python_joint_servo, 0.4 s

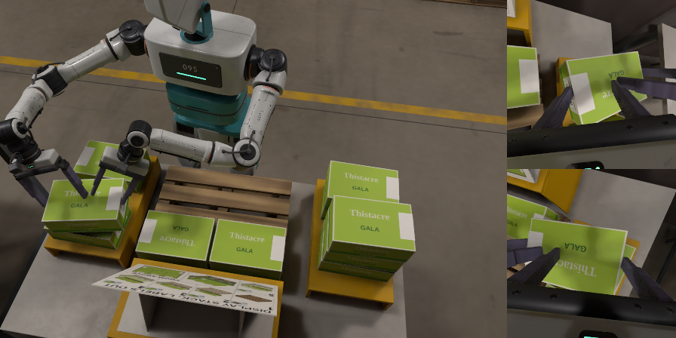R joints 73 45 -55 75 -95 92 7, 586 -270 1008, 16 32 -93, 35 -90 -25, 128. L joints 72 3 -66 86 -128 80 93, 538 -137 1015, 40 -40 -82, 20 -84 51, 81. Torso joints 392. Base. Camera 1008 459 2068, -54 -16 -82, -29 96 1
right.servo_j([1.274, 0.788, -0.954, 1.316, -1.655, 1.607, 0.120])
right.gripper.move(0.128)
left.servo_j([1.264, 0.049, -1.159, 1.509, -2.228, 1.401, 1.618])
left.gripper.move(0.081)
torso.move(0.392)
base.move(0.000, 0.000, 0.000)

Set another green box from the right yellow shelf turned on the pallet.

right.servo_j([1.313, 0.662, -0.968, 1.225, -1.577, 1.676, -0.118])
right.gripper.move(0.127)
left.servo_j([1.228, 0.052, -1.187, 1.731, -2.422, 1.570, 2.048])
left.gripper.move(0.077)
